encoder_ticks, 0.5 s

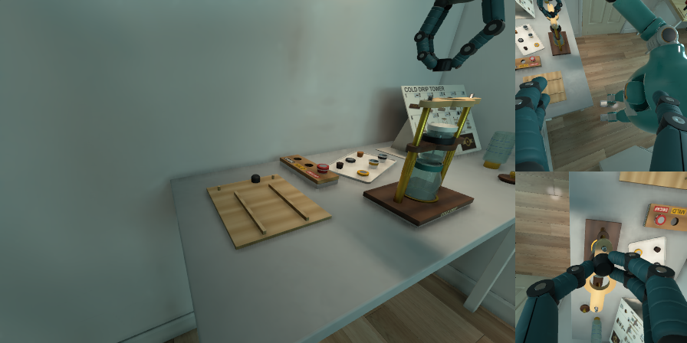R joints 93 66 -53 57 85 -109 -13, 568 -412 1082, -1 0 -100, 90 43 -1, 15, tips 0 -16 144, 12 16 146, -12 17 146. L joints 112 55 -29 77 -49 107 -101, 380 85 1381, -16 -67 -72, -98 5 17, 126, tips 0 75 145, 12 -74 147, -12 -74 147. Torso joints 468. Base. Head -9 24. Camera 199 -14 1052, 90 -14 -41, -15 -99 0
3101,2794,1447,2698,3018,806,1896,15,0,-16,144,12,16,146,-12,17,146,3320,2671,1722,2924,1492,3263,904,126,0,75,145,12,-74,147,-12,-74,147,468,0,0,2048,1950,2321

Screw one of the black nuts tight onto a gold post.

3099,2793,1446,2695,3016,807,1876,0,0,6,133,12,-3,137,-12,-4,137,3321,2671,1722,2923,1492,3263,904,126,0,75,145,12,-74,147,-12,-74,147,468,0,0,2048,1950,2321
